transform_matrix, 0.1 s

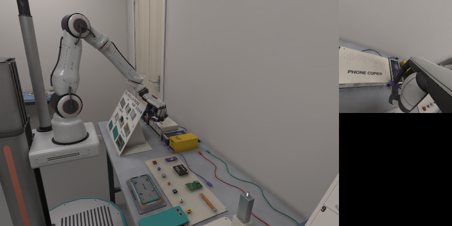R 548 49 110, -4 -6 -100, 83 -55 0, 2, tips 25 50 154, 26 81 156, 9 64 89, -15 61 80, -31 60 72. Base. Camera 96 -1029 590, 42 84 -33, 90 -44 4
matrix: 0.550 0.834 -0.045 0.548 0.832 -0.551 -0.060 0.049 -0.075 -0.004 -0.997 0.110; gripper: 0.002; thumb: 0.025 0.050 0.154; index: 0.026 0.081 0.156; middle: 0.009 0.064 0.089; ring: -0.015 0.061 0.080; little: -0.031 0.060 0.072
base: 0.000 0.000 0.000

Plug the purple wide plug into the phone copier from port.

matrix: 0.673 0.738 -0.057 0.544 0.737 -0.675 -0.035 0.074 -0.064 -0.018 -0.998 0.107; gripper: 0.000; thumb: 0.025 0.060 0.149; index: 0.027 0.072 0.151; ring: -0.015 0.062 0.079
